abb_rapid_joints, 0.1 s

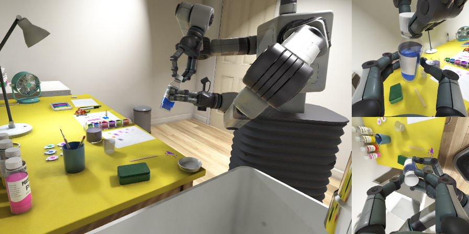R joints 88 -2 -69 87 -116 87 35, 458 230 313, 28 37 -89, -61 -65 -46, 19, tips 0 -18 145, 12 16 146, -12 20 146. L joints 73 61 -125 132 -50 -104 -170, 474 259 242, 96 25 8, 27 -92 -30, 36, tips 0 27 145, 12 -26 146, -12 -26 146. Torso joints 237. Camera 365 1015 404, 11 -95 -30, -99 -14 6
T_ROB_R: MoveAbsJ [88.4,-2.2,-69.2,86.9,-115.7,86.8,35.5], vmax, fine, tool0;
T_ROB_R: g_MoveTo 19.4;
T_ROB_R: Set_thumb [0.0,-18.4,144.8];
T_ROB_R: Set_index [11.5,16.1,145.6];
T_ROB_R: Set_middle [-11.5,20.1,146.2];
T_ROB_L: MoveAbsJ [73.1,61.3,-124.8,132.0,-50.4,-104.3,-169.6], vmax, fine, tool0;
T_ROB_L: g_MoveTo 36.2;
T_ROB_L: Set_thumb [0.0,27.2,144.8];
T_ROB_L: Set_index [11.5,-25.8,146.0];
T_ROB_L: Set_middle [-11.5,-26.2,146.3];
Set_torso [237.1];

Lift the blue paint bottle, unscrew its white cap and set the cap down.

T_ROB_R: MoveAbsJ [91.2,-1.4,-71.9,86.8,-112.8,84.1,6.3], vmax, fine, tool0;
T_ROB_R: g_MoveTo 4.4;
T_ROB_R: Set_thumb [0.0,5.3,133.8];
T_ROB_R: Set_index [11.5,-0.8,138.9];
T_ROB_R: Set_middle [-11.5,0.2,138.4];
T_ROB_L: MoveAbsJ [73.1,61.3,-124.8,131.9,-50.3,-104.3,-169.8], vmax, fine, tool0;
T_ROB_L: g_MoveTo 21.6;
T_ROB_L: Set_thumb [0.0,2.5,135.3];
T_ROB_L: Set_index [11.5,-7.3,140.5];
T_ROB_L: Set_middle [-11.5,-7.1,140.6];
